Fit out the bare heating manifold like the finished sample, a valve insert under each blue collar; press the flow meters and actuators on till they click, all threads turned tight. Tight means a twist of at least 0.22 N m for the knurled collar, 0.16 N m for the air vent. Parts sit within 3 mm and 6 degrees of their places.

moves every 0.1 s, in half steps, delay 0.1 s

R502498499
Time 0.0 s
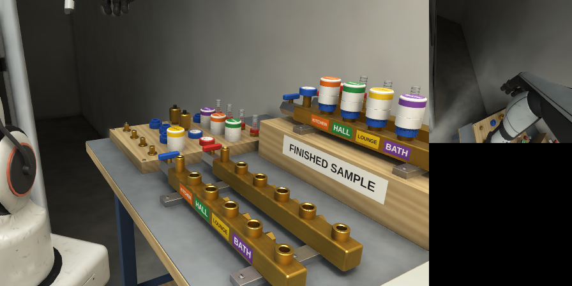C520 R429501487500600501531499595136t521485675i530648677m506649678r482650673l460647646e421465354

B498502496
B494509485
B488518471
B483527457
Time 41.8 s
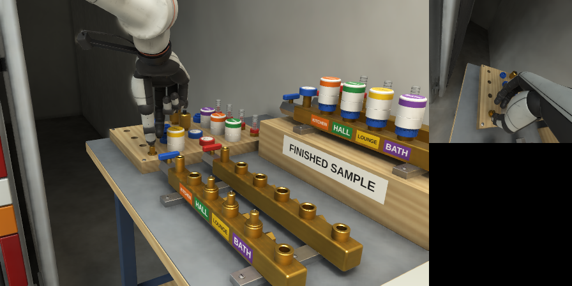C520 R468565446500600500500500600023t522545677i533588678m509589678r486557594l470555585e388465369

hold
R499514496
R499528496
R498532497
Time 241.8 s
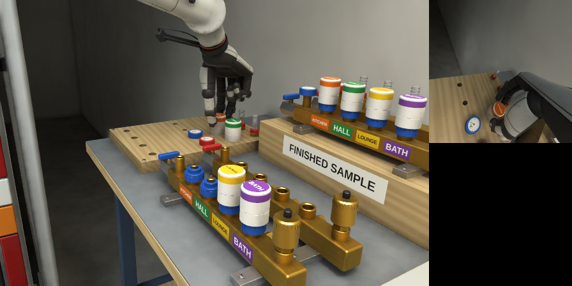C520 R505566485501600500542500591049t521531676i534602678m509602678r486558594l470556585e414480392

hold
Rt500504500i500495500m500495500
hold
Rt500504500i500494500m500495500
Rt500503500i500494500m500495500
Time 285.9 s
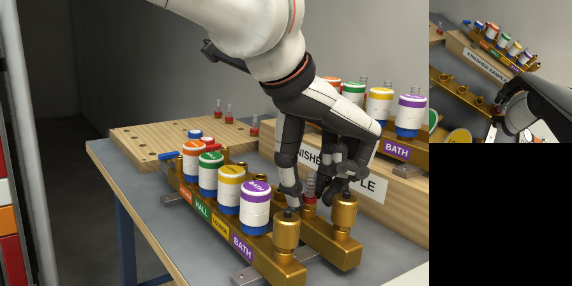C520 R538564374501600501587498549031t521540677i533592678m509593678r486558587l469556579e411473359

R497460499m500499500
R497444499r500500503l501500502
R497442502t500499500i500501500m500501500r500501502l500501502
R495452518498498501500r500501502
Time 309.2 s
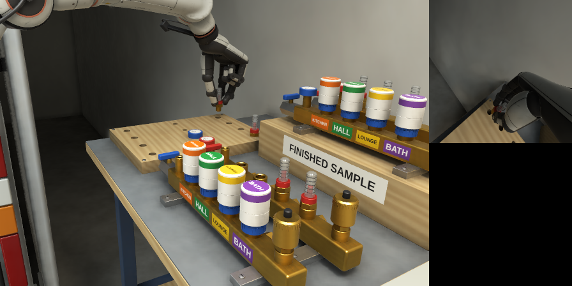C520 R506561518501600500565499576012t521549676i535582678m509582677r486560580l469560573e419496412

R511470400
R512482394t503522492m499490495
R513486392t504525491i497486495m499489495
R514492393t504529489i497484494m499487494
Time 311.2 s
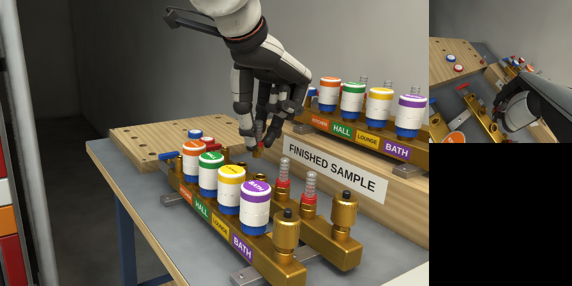C520 R522555408501600501565499576011t521549676i534582678m508582677r486561580l469560572e404470365

R503516466t503524491i496485494m500489495r499501499l500500499
R501510484t503522492m500490495
Rt503521493i497486495m500491496
Ri498487495
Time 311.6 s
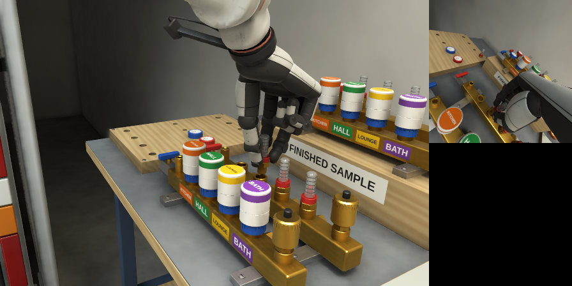C520 R523558399500600501565499576012t521549676i533582678m508581677r485561579l468560572e405470364

hold
hold
hold
R497498502
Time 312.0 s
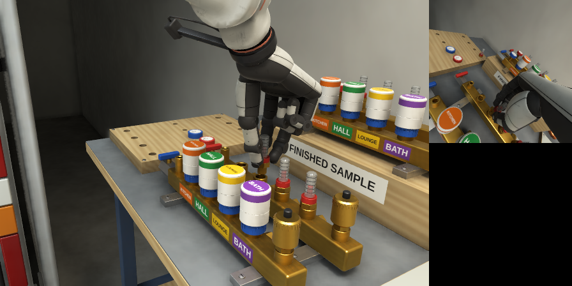C520 R523558400500600500565500576012t521548676i534582678m508582677r485561579l468560572e405470364

hold
R497498502
hold
hold
hold
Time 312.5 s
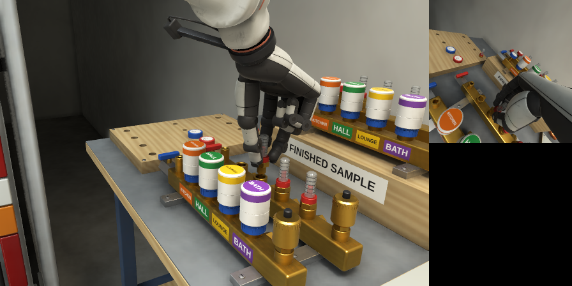C520 R523558400500600500565500576012t521548676i534582678m508582677r485561579l468560572e405470364

R497500499
R496506498
R496508498
R497508499
R497508499
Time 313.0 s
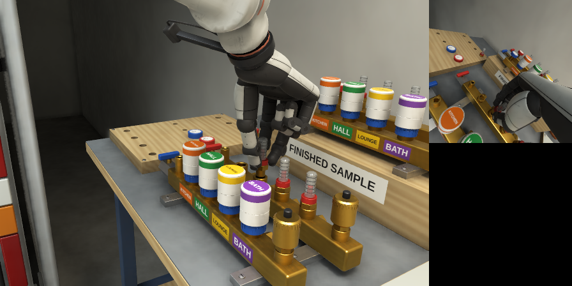C520 R523559400500600500565500576012t521548676i534582678m508582677r485561579l468560572e405470364

R497510499
R499508498
R498508501
R498508501
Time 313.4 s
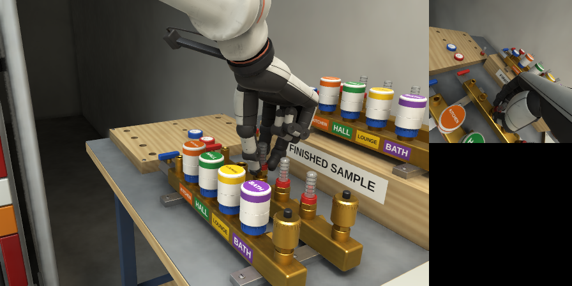C520 R523561400500600500565500576012t521548676i534582678m508582677r485561579l468560572e406470364

R497508499
R497508499
R497510499t503524492i497486495l501500501
R499514498t503527490i496484494m500489495
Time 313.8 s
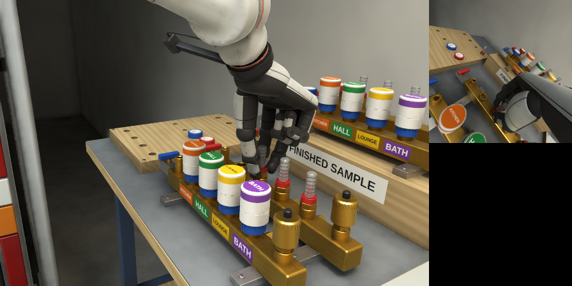C520 R523563400501600500565499576012t521548676i534581678m508581677r485561579l468560572e406470364

R499518498500500500500t504530488i496483493m500488494
R497522499t504532488i496482493m500487494
R497526499
R498528501i497484494m499487494
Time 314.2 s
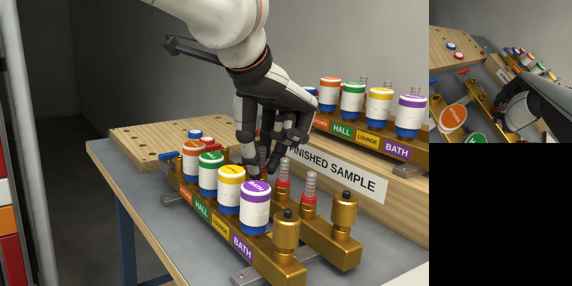C520 R523563400501600501565499576011t521548676i533581678m509581676r485561579l469560572e406470364

R498534501
R497538499
R499540498
R499544498
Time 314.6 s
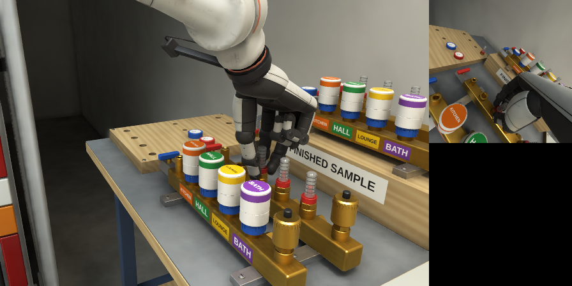C520 R523564400502600501565498576011t521548676i534580677m508580675r485561579l469560572e406470364

R503502501500500500500
R500500500498500501500
hold
hold
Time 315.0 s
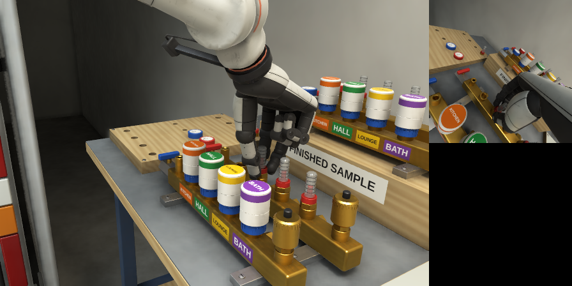C520 R523563400502600501565498576011t521548676i534580677m508580676r485561579l469560572e406470364

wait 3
R497502499
R497502499498498501500t503525491i498489496m500491496
Rt501509498i499496499m500497499
Rt500499500i500501500m500500499l500500501
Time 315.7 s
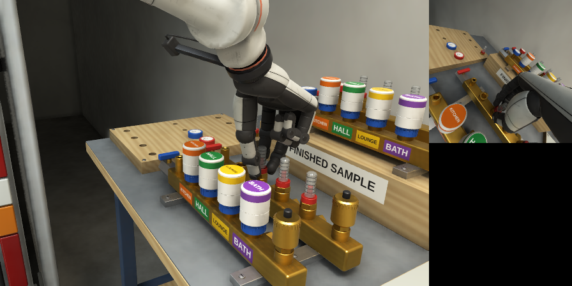C520 R523563400501600500565499576012t521547676i534581677m509580676r485561579l469560572e406470364

Rt500499500m500501500l500500501
Rt500499500i500502500m500501500l501500500
Rt500498500i500502500m500502500l501500500
Rt500495500i500507500m500506501r500499502l501499501
Rt500494500i499510500m500510501l500499502
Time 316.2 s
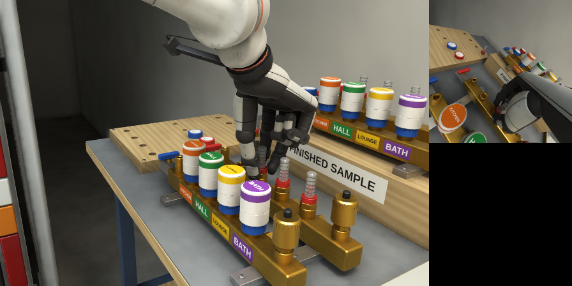C520 R523564400501600500565499576017t521545677i534583678m509583676r485561579l468560572e406470364

Rt500497500i500507500m500508501r501497508l501498504
Rm500504501r500498505l501497508
R499494498r500498509l501499505
R499480498r500499507l501500502
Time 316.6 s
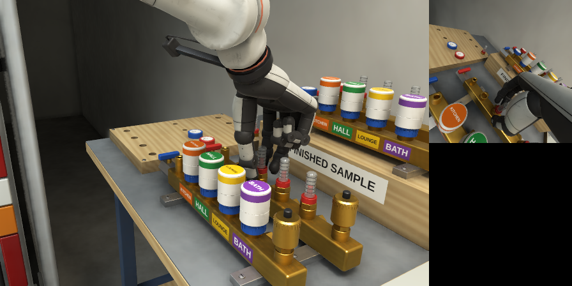C520 R523564400501600500565499576031t521540677i534592678m509592677r486558586l469557578e406470364

R499462498r500499506l501500502
R497446499t500501500
R497442502t501500500i500501500m500501500l500500502
R496450515l500500502
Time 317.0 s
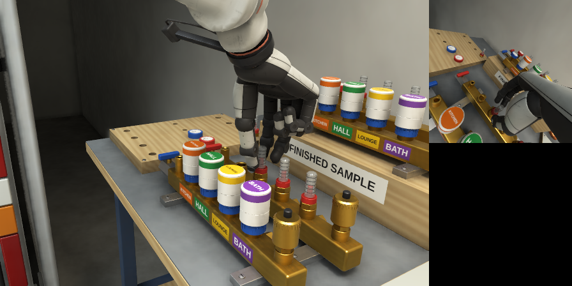C520 R523557400501600500564499576031t521540677i534592678m509593678r486557593l470556582e404470364

R493464532500498500500t500499500
R486478561500496500500
R483486585500492500500l501499501
R480492601500490500500
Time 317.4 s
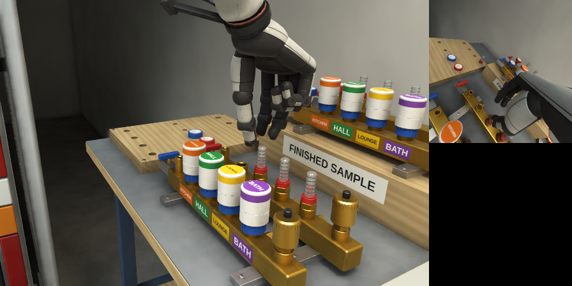C520 R521548409501600500563499578032t521540677i534593678m509593678r486557594l469556584e403469366

R480496606500490500500
R483498609500490500500
R490498609502490499500
R498500610502490499500
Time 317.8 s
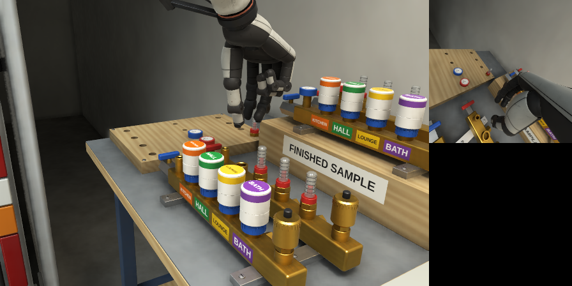C520 R518548429501600499558500582032t521540677i534593678m509593678r486557594l470555584e404470371

R510500607502490499500
R523498608503490501500
R531498605503490501500
R536504602503490498500
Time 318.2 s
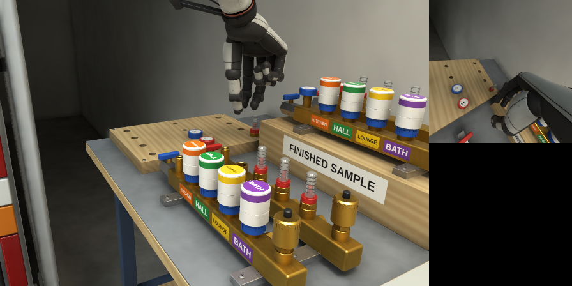C520 R519548453500600499551501586032t521540677i534593678m509593678r486557594l470555584e413476380

R538510598503490498500
R533520584503492498500
R526530567503494498500
R517532539503496498500
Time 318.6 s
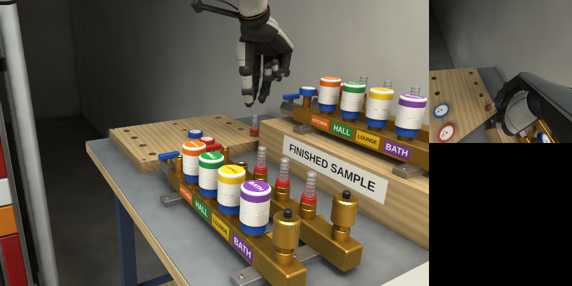C520 R527550475500600499545501589032t521540677i534593678m509594678r486557594l470555584e427489392

R510530518503496498500
R504516502
R501504497
hold
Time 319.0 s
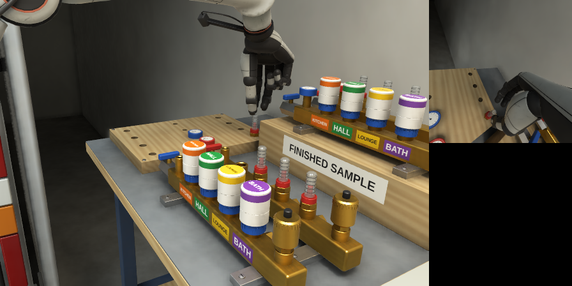C520 R529557481501600500542500591032t521540677i534593678m509594678r486557594l470555584e430494395

hold
hold
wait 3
R498498497
hold
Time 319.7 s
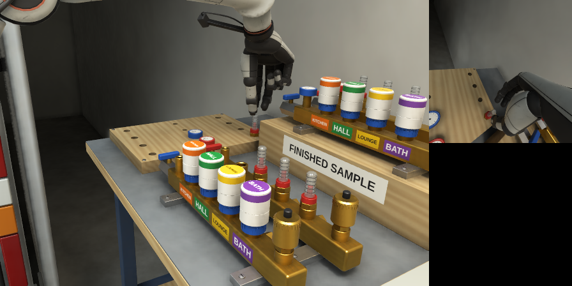C520 R529557481501600500542499591032t521540677i534593678m509594678r486557594l470555584e430494395

hold
hold
R499512498
R498528497
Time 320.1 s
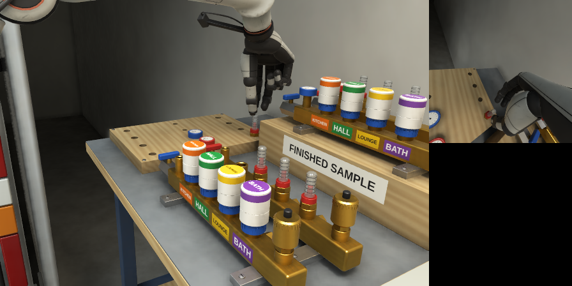C520 R529557480501600500542499591032t521540677i534593678m509594678r486557594l470555584e430494395

R496542498
R499542498
R499538498
R499534498
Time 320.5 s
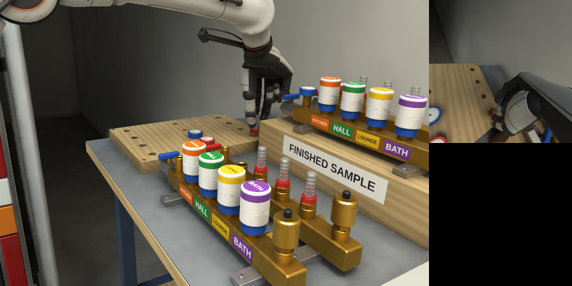C520 R529566480501600500542499591032t521540677i534593678m509594678r486557594l470555584e430494395

R499526498
R497516499
R497506499500500500500
hold
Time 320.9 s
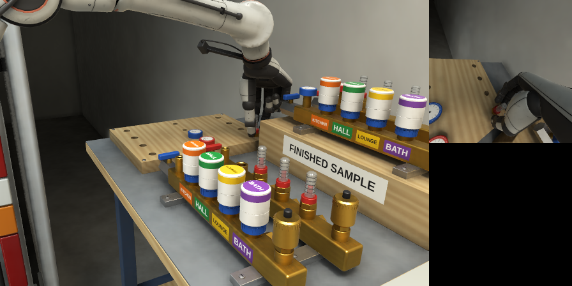C520 R529571480501600500542499591032t521540677i534593678m509594678r486557594l470555584e431495395

Rt500503500i500498500m500497500
Rt500505500i500496500m500495500
Rt500505500m500495500
Rt500504500i500496500m500495500
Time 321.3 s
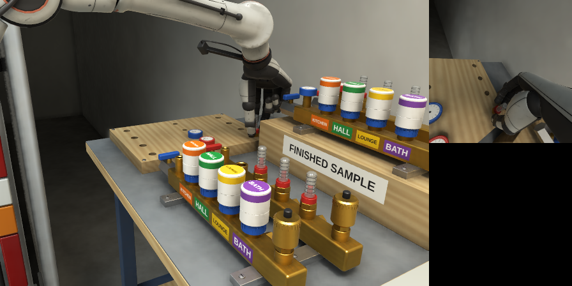C520 R529571480501600500542500591024t521544677i534590678m509589678r486557594l470555584e431495396

Rt500504500i500496500m500495500
Rt500504500i500496500m500495500
Rt500504500i500496500m500495500
Rt500499500i500496500m500495500
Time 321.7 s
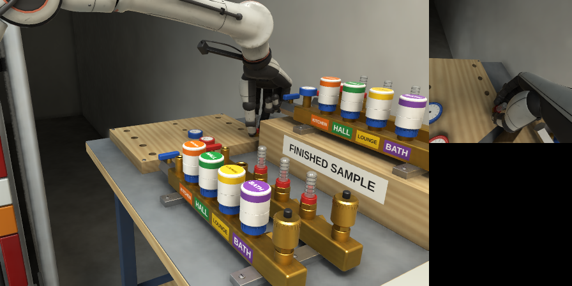C520 R529571480501600500542499591016t522547677i534586678m509584678r486557594l470555584e431495396

R499498498i500498500m500500499
Rt501514496i499496498m500495497r500501498l500500499
Rt502528491i498491497m500490495r500500496l501501496
Rt503531488i497488495m499487494r500500496
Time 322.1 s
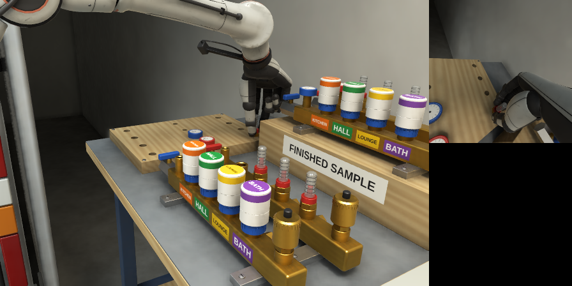C520 R529571480501600500542500591012t522549676i534584678m509582677r486557592l470556582e431495396

Rt502523492i498489496m499489495r500500496l501501496
Rr500500496l501501497
Rr500501496l501501497
Ri497488496r500501496l500501497
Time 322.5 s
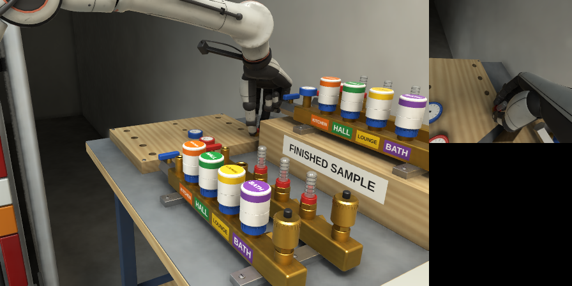C520 R529571480501600500542500591011t522551676i534585678m508582677r486557587l470557578e431495395

hold
R499496498r500501496l500501497
R499484498
R499470498r500501497l500501497
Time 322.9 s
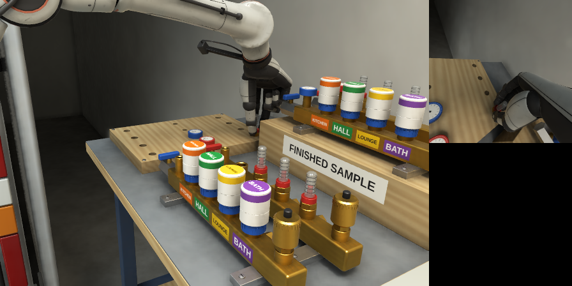C520 R529571480501600500542500591011t522551676i534585678m508582677r486558583l469558575e431495396

R499454498t502523492i498487495m500489495r499502498
R495444493t501521493i498487496r499502498
R486434480
R477430463i497488496r500502499
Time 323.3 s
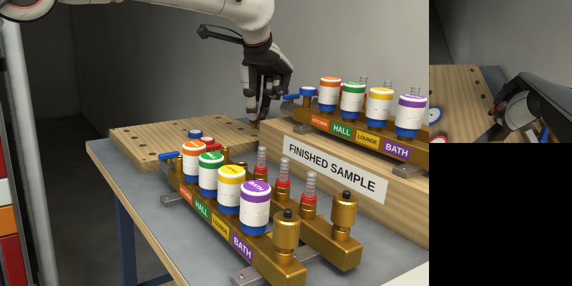C520 R528559479501600500542499591011t522551676i534584678m509582677r486560580l469559572e429492394

R464440437t502523492i497487495
R453460418t502527490i497485494m499487494
R449480409t503530488i497484494m499486493
R449492404t503531488i497483494m499485493
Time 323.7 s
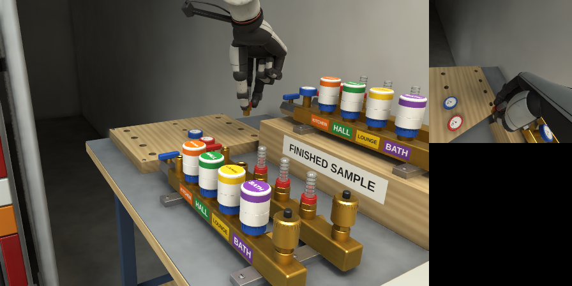C520 R521550465502600501543498591011t522551676i534584678m508581677r486561579l469559572e420482386

R459500397
R469500395
R484500392
R496500389
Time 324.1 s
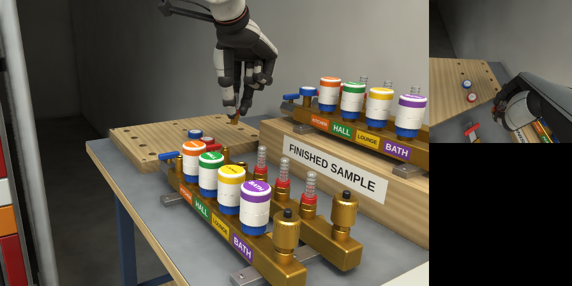C520 R513550440502600501543498590010t522551676i535584678m508580677r486561579l469559572e406471373

R506502392
R510508394
R510518408
R508526427
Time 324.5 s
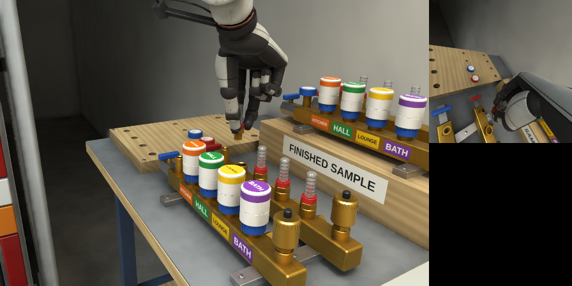C520 R514551421502600501542498591010t522551676i535584678m508580677r486561579l469559572e404470368

R504532453
R503530476
R500518493t502527490i496484494m500488495
R498506497t501521492i496487495m501492496
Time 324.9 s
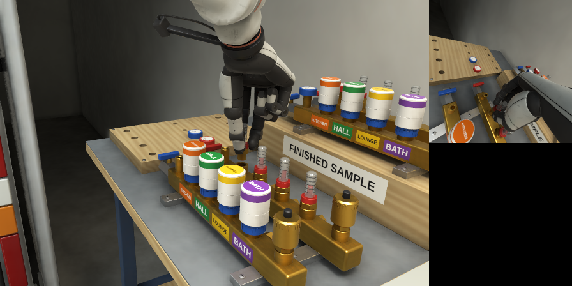C520 R516558412501600500542499591010t522551676i535584678m508580677r486561579l469559572e406470366

Rt501523492m501491496
Rt501521493m500491496
hold
hold
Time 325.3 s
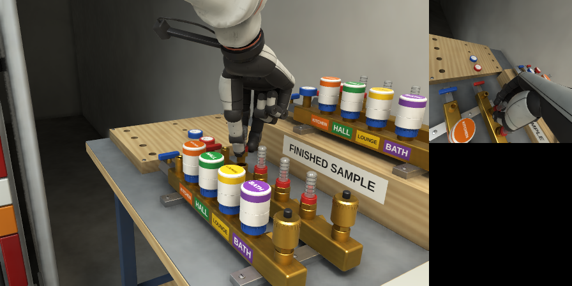C520 R516558412501600500542500591011t522550676i534585678m508581677r486561579l469559572e406471366

R498496501
hold
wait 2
R498500501
R498506501
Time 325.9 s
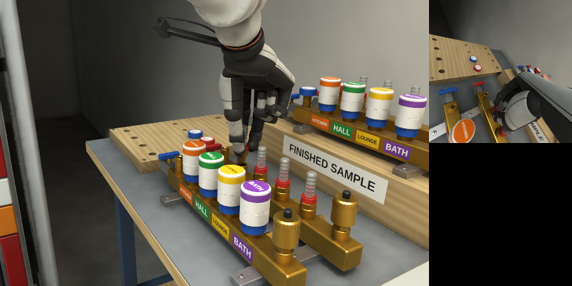C520 R516558412501600500542500591011t522550676i533585678m508581677r486561579l469559572e406471366

R498508501
R498508501
R497508499
R499510498
